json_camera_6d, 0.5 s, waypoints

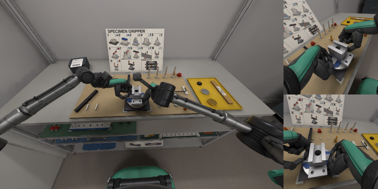R 17 10 508, -42 46 78, 40 -68 61, 0, tips 17 36 106, 19 57 107, 7 43 69, -10 41 62, -22 40 55. L -72 10 504, 38 77 51, -52 64 -57, 0, tips 18 -36 106, 19 -57 109, 7 -44 69, -10 -40 62, -22 -40 57. Base. Head -3 40. Camera 456, 1 -67 -75
{"right": {"position": [0.017, 0.010, 0.508], "rotation": [-0.812, -0.574, -0.106, 0.400, -0.680, 0.614], "gripper": 0.000, "thumb": [0.017, 0.036, 0.106], "index": [0.019, 0.057, 0.107], "middle": [0.007, 0.043, 0.069], "ring": [-0.010, 0.041, 0.062], "little": [-0.022, 0.040, 0.055]}, "left": {"position": [-0.072, 0.010, 0.504], "rotation": [0.763, 0.050, -0.645, -0.521, 0.638, -0.567], "gripper": 0.000, "thumb": [0.018, -0.036, 0.106], "index": [0.019, -0.057, 0.109], "middle": [0.007, -0.044, 0.069], "ring": [-0.010, -0.040, 0.062], "little": [-0.022, -0.040, 0.057]}, "base": [0.000, 0.000, 0.000], "head": [-0.052, 0.696]}

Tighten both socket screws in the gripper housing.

{"right": {"position": [0.017, 0.011, 0.507], "rotation": [-0.814, -0.571, -0.106, 0.398, -0.681, 0.615], "gripper": 0.002, "thumb": [0.018, 0.034, 0.106], "index": [0.019, 0.059, 0.107], "middle": [0.006, 0.043, 0.069], "ring": [-0.010, 0.041, 0.061], "little": [-0.021, 0.040, 0.055]}, "left": {"position": [-0.072, 0.014, 0.504], "rotation": [0.762, 0.053, -0.646, -0.525, 0.634, -0.568], "gripper": 0.004, "thumb": [0.018, -0.033, 0.106], "index": [0.019, -0.060, 0.109], "middle": [0.007, -0.044, 0.069], "ring": [-0.010, -0.040, 0.062], "little": [-0.022, -0.040, 0.057]}, "base": [0.000, 0.000, 0.000], "head": [-0.052, 0.695]}
